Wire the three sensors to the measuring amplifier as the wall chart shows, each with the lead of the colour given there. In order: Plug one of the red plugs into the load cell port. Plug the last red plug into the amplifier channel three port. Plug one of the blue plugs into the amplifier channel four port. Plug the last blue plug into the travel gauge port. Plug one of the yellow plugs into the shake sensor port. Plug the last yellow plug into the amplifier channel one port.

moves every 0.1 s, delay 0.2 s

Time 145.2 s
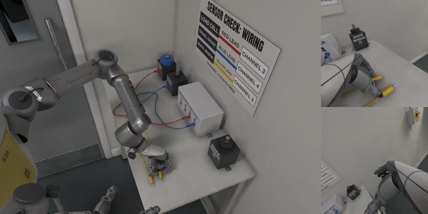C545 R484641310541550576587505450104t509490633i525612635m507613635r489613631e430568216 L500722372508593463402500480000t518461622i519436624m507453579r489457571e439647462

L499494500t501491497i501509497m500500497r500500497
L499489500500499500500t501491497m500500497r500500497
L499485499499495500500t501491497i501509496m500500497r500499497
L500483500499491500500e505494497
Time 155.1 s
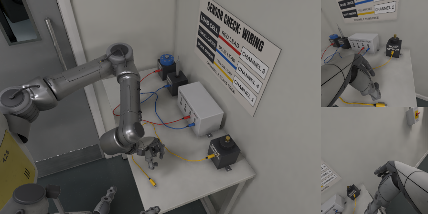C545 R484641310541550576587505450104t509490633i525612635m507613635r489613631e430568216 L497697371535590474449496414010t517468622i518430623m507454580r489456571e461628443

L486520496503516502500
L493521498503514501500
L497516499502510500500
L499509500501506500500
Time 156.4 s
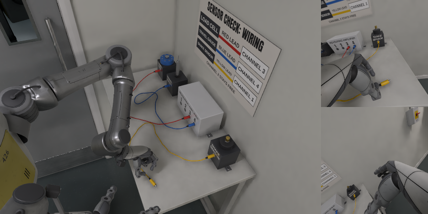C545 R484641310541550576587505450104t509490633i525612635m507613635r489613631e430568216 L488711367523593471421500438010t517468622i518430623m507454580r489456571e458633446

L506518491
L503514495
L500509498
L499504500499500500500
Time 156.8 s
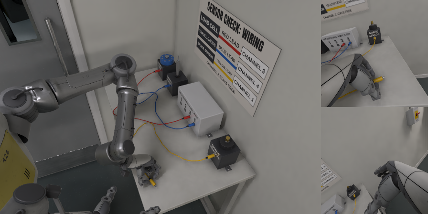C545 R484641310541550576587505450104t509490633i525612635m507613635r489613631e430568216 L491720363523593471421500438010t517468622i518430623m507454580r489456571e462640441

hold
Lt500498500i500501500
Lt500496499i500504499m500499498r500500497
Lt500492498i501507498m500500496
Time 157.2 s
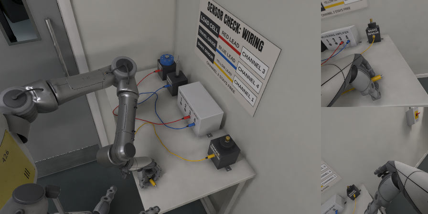C545 R484641310541550576587505450104t509490633i525612635m507613635r489613631e430568216 L492722363523593470421499438010t517468622i518430623m507454580r489456571e462642441

Lt500492498i501509497r500500497
Lt500493498i501507498m500500497r500500497
Lt500495499m500500497r500500497
Lt500498500i500501500m500500497r500500497
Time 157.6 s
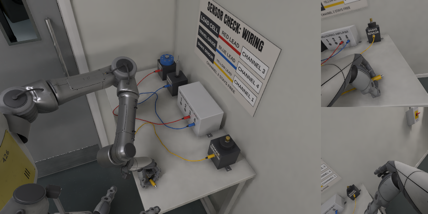C545 R484641310541550576587505450104t509490633i525612635m507613635r489613631e430568216 L492722363523593470421499438001t518462620i519436621m507453576r489456569e462642441

Lt500499501i500500501m500500497r500499497
Li500501500m500500497r500499497
Li500502500m500499498
L499499500t500498500m500499498r500499499
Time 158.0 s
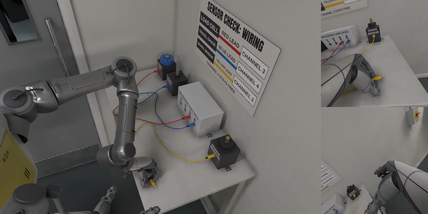C545 R484641310541550576587505450104t509490633i525612635m507613635r489613631e430568216 L492722363523593470421499438001t518462621i519436622m507453573r489456565e462642441

L499494500m500499499
L499487500t500497499i500503499
L499475502500496500500t500497499
L500466506499490500500t500497499
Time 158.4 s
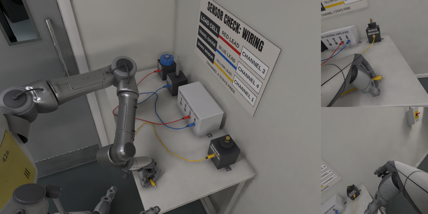C545 R484641310541550576587505450104t509490633i525612635m507613635r489613631e430568216 L492721363523593470421499438001t518462622i519436623m507452570r489455563e461642441

L502466519498486500500t500496499i501504499e494476509
L504472534498484501500t500495499i501505499r500500499e484478520
L505480545498483501500t500494498i501505498m500499499e475483528
L506487552498483501500t500494498i501506497m500499498r500499498e470487530
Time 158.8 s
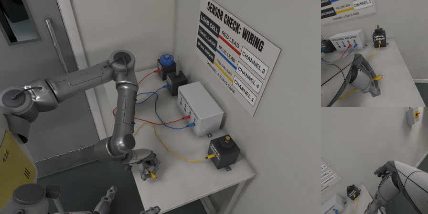C545 R484641310541549576587505450104t509490633i525612635m507613635r489613631e430568216 L492709367527592472430498429001t518461622i519437623m507452570r489454563e460634443

L507491554498483500500t500495498e469486528
L508492554499482500500t500497499i500502499e469487527
L507494553499482501500t500497499m500501501r500500501
L507495553498482501500t500497499r500501501
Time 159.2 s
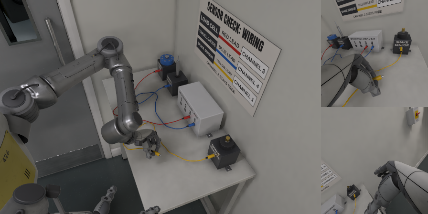C545 R484641310541550576587505450104t509490633i525612635m507613635r489613631e430568216 L496703388532592476450495414000t518461622i519437623m507451568r489454561e448627456

L507496553498483500500t500497499i501504499m500501502
L507498553499483500500
L507500552499482500500
L507501552498482501500
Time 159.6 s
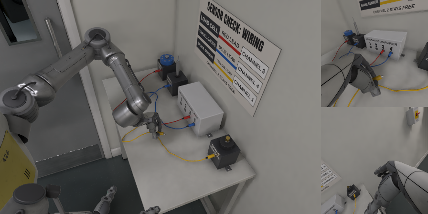C545 R484641310541550576587505450104t509490633i525612635m507613635r489613631e429568216 L499701412537591482474491404000t518461622i519437623m507452569r489454562e434623465

L508502552498483501500
L508503552499483500500t500495499i500505498
L508505552499482500500t500494498m500499499e494500503
L510508548499483500500t501493498i501506497m500499498r500499499
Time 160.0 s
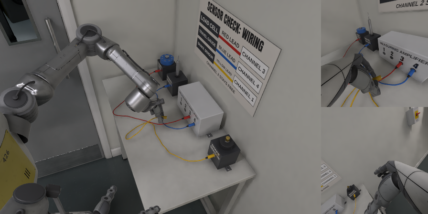C545 R484641310541550576587505450104t509490633i525612635m507613635r489613631e430568216 L503702435539591489500488401000t518461622i519437623m507452570r489454562e426622470

L514514537499485500500t500492497i501507496
L518520524499487500500t501492497i502508496
L516517512499490500500t501491497i502509496
L510511505500494500500t501491497
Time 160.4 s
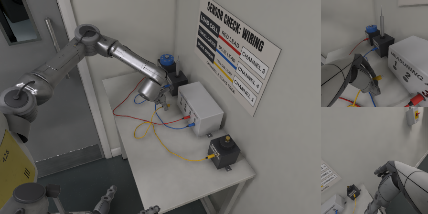C545 R484641310541550576587505450104t509490633i525612635m507613635r489613631e430568216 L508706456540591497525486404000t518461622i519437623m507451569r489454561e425624470

L504504500t501491497
Lt501493497i501507497m500500499
Lt500496499i500504499
Lt500497499i500503499m500500501
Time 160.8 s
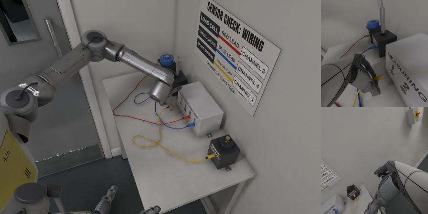C545 R484641310541550576587505450104t509490633i525612635m507613635r489613631e430568216 L514712460540592500535485407000t518460622i520438623m507451568r489453561e430628468

Lr500501501
Lm500500502
hold
L500498498
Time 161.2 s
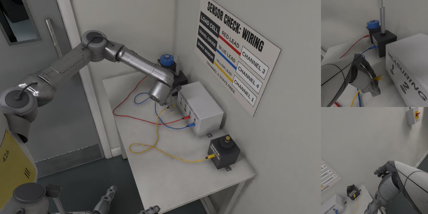C545 R484641310541550576587505450104t509490633i525612635m507613635r489613631e430568216 L514712460540592500535485407000t518461622i519437623m507451569r489454561e430628468

hold
hold
hold
L502498500500500501500t501493498i501507497m500501501r500500501
L505497502499499502500t501491496i502509495m500501500
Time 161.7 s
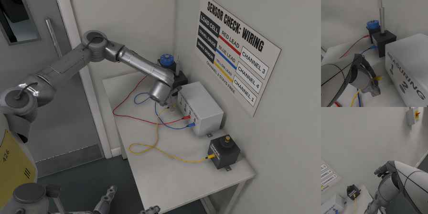C545 R484641310541550576587505450104t509490633i525612635m507613635r489613631e430568216 L514712460540592500534485407000t518461622i519437623m507451570r489454562e431628468

L509496504499499502500t501490496m500500499r500499499
L512497505499499503500t501490497i502510496m500499498
L511497505t501490497
L507498503t501489496i501510495
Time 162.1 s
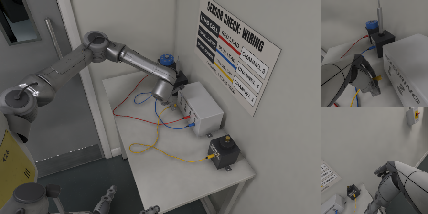C545 R484641310541550576587505450104t509490633i525612635m507613635r489613631e430568216 L516711461538592499536485408000t518460622i520438623m507452570r489454562e432629467

L504498501t501490496i501510495m500500499r500500499
L503498500t501490496
L502498500t501490497
Lt501490497
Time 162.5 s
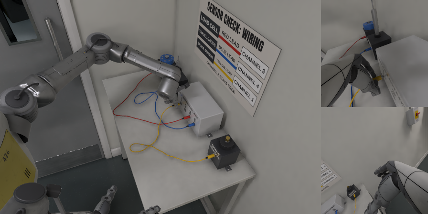C545 R484641310541550576587505450104t509490633i525612635m507613635r489613631e430568216 L520711463536593499537485408000t518460622i519438623m507451568r489453561e435630465

L501499500t501488495i502511494
L502499500t502486494i503513493
L503499500t502484493i503515492
L504499501t502482492i502517490
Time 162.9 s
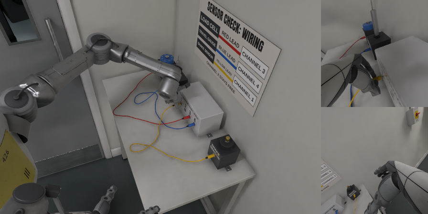C545 R484641310541550576587505450104t509490633i525612635m507613635r489613631e430568216 L521711463536593499536485408000t518460622i519438623m507451567r489453560e436630465

L506499501t502480492i501519489
L508499501t503479491i500520488
L509499501t503479490
L508500502t503479490i503519489
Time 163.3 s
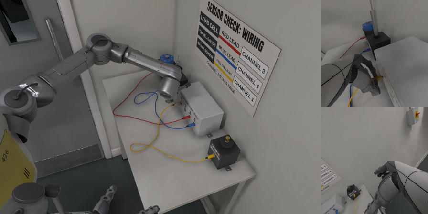C545 R483641310541550576587505450104t509490633i525612635m507613635r489613631e430568216 L521711464536593499537485408000t518460622i523439623m507451567r489453560e436630465

L505500502
hold
hold
hold
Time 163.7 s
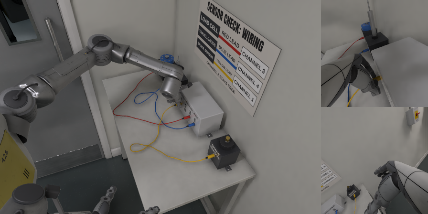C545 R483641310541550576587505450104t509490633i525612635m507613635r489613631e430568216 L523711464536593499537485408000t518460622i519439622m507451567r489453560e437631464

L502500501
L500500500
L498500499
L497500498
L497500498
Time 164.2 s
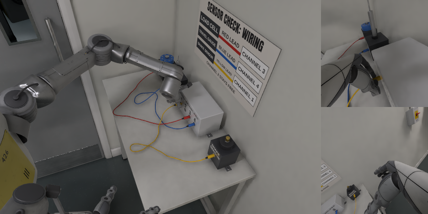C545 R484641310541550576587505450104t509490633i525612635m507613635r489613631e430568216 L523711464536593499536485408000t518460622i519439622m507451567r489453560e437631464

hold
hold
L499498499
hold
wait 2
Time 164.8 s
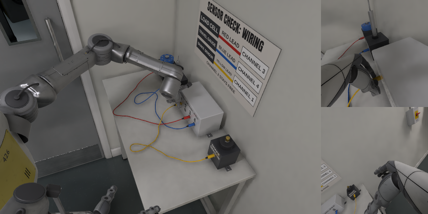C545 R484641310541550576587505450104t509490633i525612635m507613635r489613631e430568216 L523711464536593499536485408000t518460622i519439622m507451567r489453560e437630464

Lt502487495i502512494
Lt500498499i500502499
Lt500501500i500499500
hold
Lt500501500i500499500
hold
Lt499504500i499496500
Lt499506500i499493500m500501505r500502504
Lt499506500m500502508r500503507
Lt500503500m500501509r500502508
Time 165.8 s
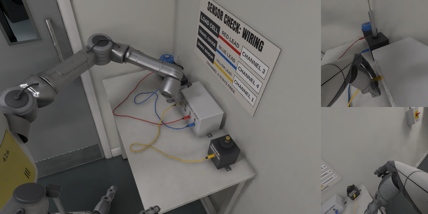C545 R484641310541550576587505450104t509490633i525612635m507613635r489613631e430568216 L523711464536593499536485408003t517463622i519436623m507451567r489453560e437630464

L497497498500500499500i500500501m500500507r500501506
L494495497501500498500r500500504
L490490496501500497500m499500503
L486482494502499495500r500500502
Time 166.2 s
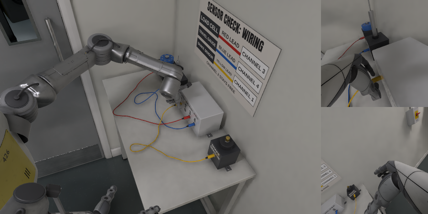C545 R484641310541550576587505450104t509490633i525612635m507613635r489613631e430568216 L522711464537593499536485408011t517468622i518430623m507453577r489456568e436630465

L481476492503499494500
L476473490503499494500
L473471489502499495500t499503500i499497500
L470469488500500500500t499506500i499494500
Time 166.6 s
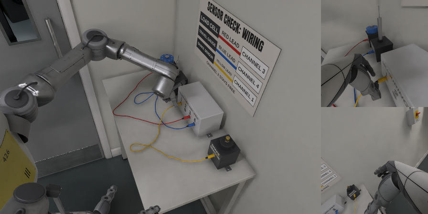C545 R484641311541550576587505450104t509490633i525612635m507613635r489613631e430568216 L517704462543590502536485408010t517468622i518431624m506453580r489456571e430626468

L467467487498500505500t499509500i499491500
L465466486497501507500t499510500i499490499
L466467486497501506500t498510503i499490502
L470471488498501505500i499493503
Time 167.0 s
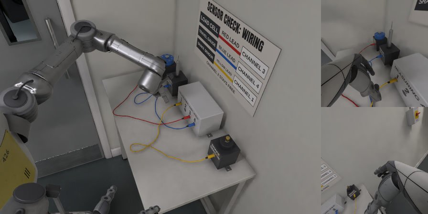C545 R484641310541550576587505450104t509490633i525612635m507613635r489613631e430568216 L504691457545589503536485408019t516474622i517425624m506453580r489456571e420618471

L476477491498500505500t499504502
L484485494499500504500
L491491496
hold
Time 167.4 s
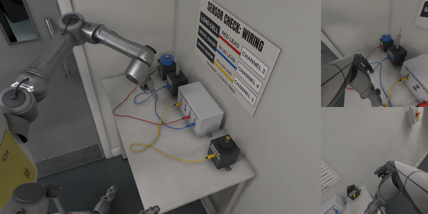C545 R484641310541550576587505450104t509490633i525612635m507613635r489613631e430568216 L491679452539592500536485408033t514483625i516414627m506453580r489456571e412612473

L499498498499500501500
hold
hold
hold
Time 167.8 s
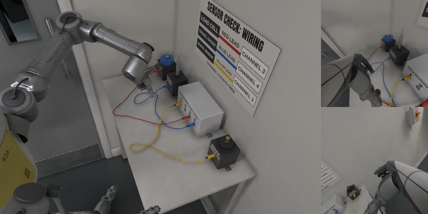C545 R484641310541550576587505450104t509490633i525612635m507613635r489613631e430568216 L489677451537593499536485408034t514484625i516414627m506453580r489456571e411611473

hold
L498499499
hold
hold
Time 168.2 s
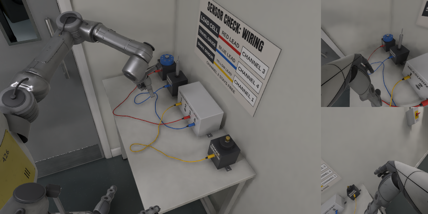C545 R484641310541550576587505450104t509490633i525612635m507613635r489613631e430568216 L489677451536593499536484408034t514484625i516414627m506453580r489456571e411611473

hold
hold
hold
hold
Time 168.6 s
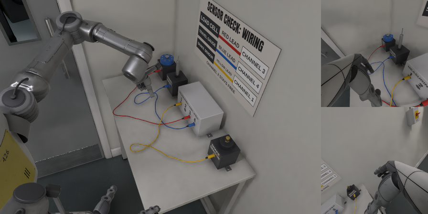C545 R484641310541550576587505450104t509490633i525612635m507613635r489613631e430568216 L489677451536593499536484408034t514484625i516414627m506453580r489456571e410611473

done
